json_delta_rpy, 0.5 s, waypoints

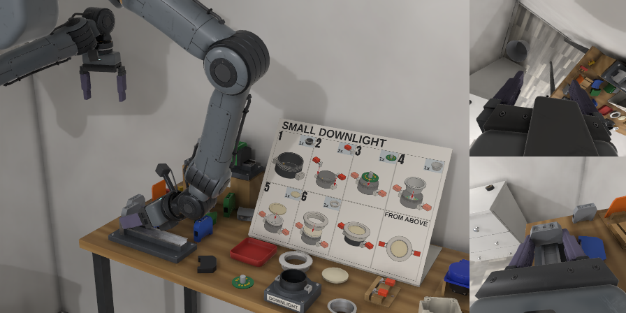R 148 -249 61, 32 84 -44, 93 -36 0, 55. L 460 -54 268, 0 0 -100, 0 -100 0, 94. Base. Camera -1054 -744 707, 91 19 -36, 20 -98 0

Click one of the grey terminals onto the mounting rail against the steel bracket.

{"right": {"position": {"x": 0.4, "y": -0.3, "z": -17.2}, "rotation": {"roll": -0.1, "pitch": 0.0, "yaw": 0.0}, "grip": 0.48}, "left": {"position": {"x": 0.0, "y": -0.1, "z": 0.0}}, "base": {"forward": -0.1, "left": 0.2, "turn_left": 0.0}}
